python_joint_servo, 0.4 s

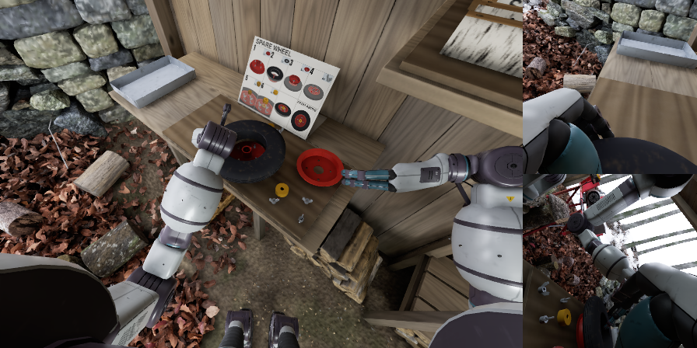R joints 5 31 19 123 -78 92 80, 451 -259 1050, 52 51 -69, -43 85 30, 119, tips 21 -14 152, 30 130 154, 6 130 155. L joints 18 12 -16 118 -20 -96 106, 642 220 939, 56 -22 -80, -17 -97 15, 65, tips 21 -15 153, 30 -100 155, 6 -102 154. Torso joints 560. Base. Head 5 56. Camera 111 6 1528, 55 5 -83, 9 -100 0
right.servo_j([0.080, 0.538, 0.329, 2.149, -1.357, 1.600, 1.399])
right.gripper.move(0.119)
right.move_thumb(0.021, -0.014, 0.152)
right.move_index(0.030, 0.130, 0.154)
right.move_middle(0.006, 0.130, 0.155)
left.servo_j([0.312, 0.215, -0.279, 2.063, -0.349, -1.682, 1.844])
left.gripper.move(0.065)
left.move_thumb(0.021, -0.015, 0.153)
left.move_index(0.030, -0.100, 0.155)
left.move_middle(0.006, -0.102, 0.154)
torso.move(0.560)
base.move(0.000, 0.000, 0.000)
head.move(0.086, 0.980)

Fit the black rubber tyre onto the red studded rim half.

right.servo_j([0.078, 0.537, 0.330, 2.150, -1.357, 1.600, 1.399])
left.servo_j([0.288, 0.214, -0.265, 2.042, -0.319, -1.642, 1.868])
left.gripper.move(0.050)
left.move_thumb(0.034, -0.070, 0.135)
left.move_index(0.029, -0.066, 0.147)
left.move_middle(0.006, -0.084, 0.150)
head.move(0.083, 0.979)
